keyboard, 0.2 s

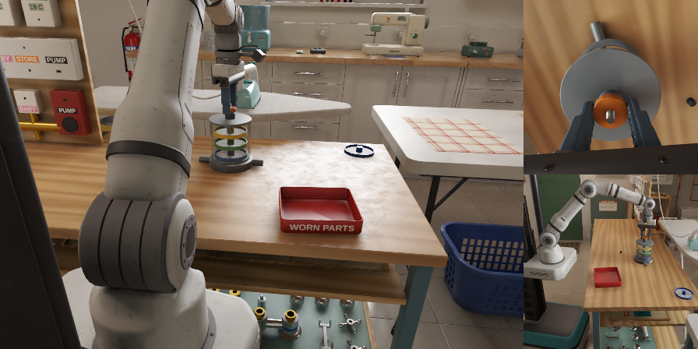R -84 261 984, 0 100 0, -32 0 -95, 34. Base. Camera 431, 1 43 90, 100 -2 0

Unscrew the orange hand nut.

> q23 x34
